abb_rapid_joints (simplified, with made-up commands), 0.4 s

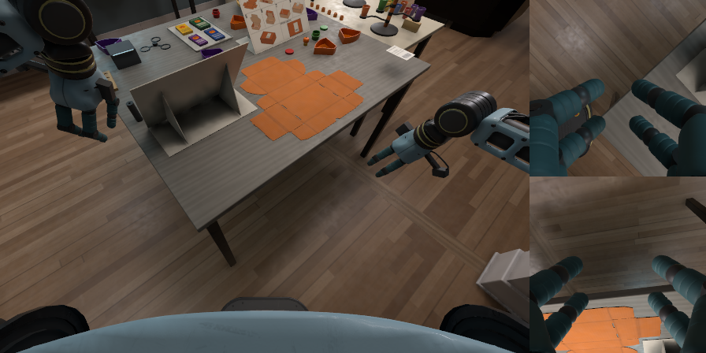R joints 65 75 -75 107 81 -67 -88, 485 -329 170, 23 13 -96, -50 86 0, 57, tips 18 -37 131, 19 36 131, -19 36 131, -19 -36 131. L joints 101 62 -88 109 84 -113 -141, 448 336 340, 2 34 -94, 100 -8 0, 21, tips 19 19 131, 19 -19 131, -19 -19 131, -19 19 131. Torso joints 741. Base. Head 0 57. Camera 122 1 658, 54 0 -84, 0 -100 0
T_ROB_R: MoveAbsJ [65.0,74.9,-75.3,106.8,80.8,-67.5,-88.5], v10, fine, tool0;
T_ROB_R: g_MoveTo 56.5;
T_ROB_R: Set_thumb [18.4,-36.5,130.9];
T_ROB_R: Set_index [18.6,36.2,131.0];
T_ROB_R: Set_middle [-18.6,36.0,131.4];
T_ROB_R: Set_ring [-18.6,-35.6,131.3];
T_ROB_L: MoveAbsJ [101.4,61.7,-87.7,109.2,83.6,-113.4,-140.6], v10, fine, tool0;
T_ROB_L: g_MoveTo 21.4;
T_ROB_L: Set_thumb [18.6,18.8,130.8];
T_ROB_L: Set_index [18.6,-18.8,131.3];
T_ROB_L: Set_middle [-18.6,-19.0,131.1];
T_ROB_L: Set_ring [-18.6,18.7,131.2];
Set_torso [741.3];
Set_base [0.0,0.0,0.0];
Set_head [-0.1,56.9];

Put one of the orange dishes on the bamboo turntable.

T_ROB_R: MoveAbsJ [65.0,74.9,-75.3,106.6,80.9,-67.5,-88.6], v150, fine, tool0;
T_ROB_R: g_MoveTo 56.1;
T_ROB_R: Set_thumb [18.4,-36.9,131.0];
T_ROB_R: Set_index [18.6,36.8,131.0];
T_ROB_R: Set_ring [-18.6,-35.5,130.8];
T_ROB_L: MoveAbsJ [101.3,61.6,-87.7,109.1,83.6,-113.4,-140.6], v100, fine, tool0;
T_ROB_L: g_MoveTo 21.7;
T_ROB_L: Set_thumb [18.6,19.2,131.6];
T_ROB_L: Set_index [18.6,-19.1,131.3];
T_ROB_L: Set_middle [-18.6,-18.6,130.7];
T_ROB_L: Set_ring [-18.6,18.6,131.3];
Set_base [34.1,-43.7,2.1];
Set_head [-0.2,56.9];
